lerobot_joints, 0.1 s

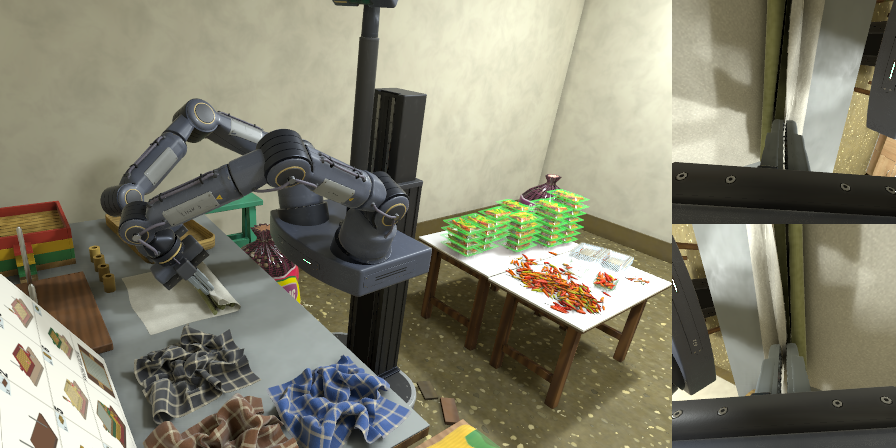R joints -9 68 16 59 -17 95 -56, 482 -38 822, -59 3 -81, 81 -3 -59, 5. L joints -3 64 14 62 -21 96 -66, 488 101 821, -58 2 -81, -81 3 58, 2. Torso joints 446. Base. Camera 836 997 1390, -57 -72 -39, -80 59 7
{"right_j1.pos": -8.8, "right_j2.pos": 67.6, "right_j3.pos": 15.8, "right_j4.pos": 58.6, "right_j5.pos": -17.0, "right_j6.pos": 95.4, "right_j7.pos": -56.1, "right_grip.pos": 5, "left_j1.pos": -3.1, "left_j2.pos": 63.6, "left_j3.pos": 14.2, "left_j4.pos": 62.3, "left_j5.pos": -21.3, "left_j6.pos": 95.7, "left_j7.pos": -66.2, "left_grip.pos": 2, "t1.pos": 445.9, "forward.pos": 0.0, "left.pos": 0.0, "turn_left.pos": 0.0}

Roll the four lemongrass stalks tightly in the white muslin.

{"right_j1.pos": -8.7, "right_j2.pos": 68.8, "right_j3.pos": 15.8, "right_j4.pos": 56.5, "right_j5.pos": -16.8, "right_j6.pos": 96.9, "right_j7.pos": -56.7, "right_grip.pos": 5, "left_j1.pos": -3.2, "left_j2.pos": 64.9, "left_j3.pos": 14.1, "left_j4.pos": 60.0, "left_j5.pos": -21.1, "left_j6.pos": 97.5, "left_j7.pos": -66.6, "left_grip.pos": 3, "t1.pos": 445.8, "forward.pos": 0.1, "left.pos": 0.0, "turn_left.pos": 0.0}
